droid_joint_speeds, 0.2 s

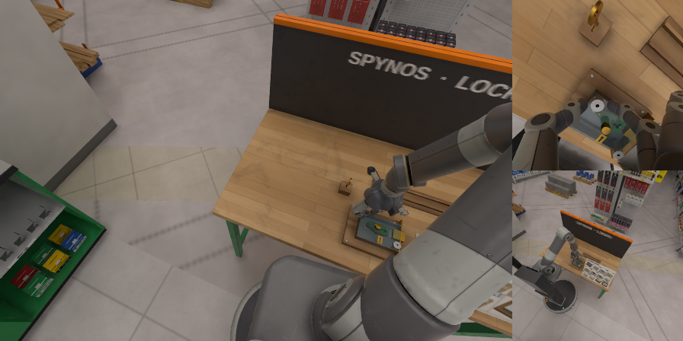R joints 31 35 17 129 -36 22 69, 447 -105 927, 1 0 -100, 46 -89 0, 33, tips 0 -29 176, 30 122 160, 0 27 178, -30 122 159. Torso joints 880. Base. Head 17 58. Camera 6 177 1735, 51 16 -84, 29 -96 0

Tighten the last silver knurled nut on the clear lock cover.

[0.43, 0.10, 0.48, 0.00, -0.77, 0.17, -1.43, 0.78, 0.000, 0.000, 0.000, 0.000, 0.004, -0.005, 0.000, 0.000, 0.000, 0.000, 0.000, 0.000, 0.000, 0.000, 0.000, 0.00, 0.00, 0.00]
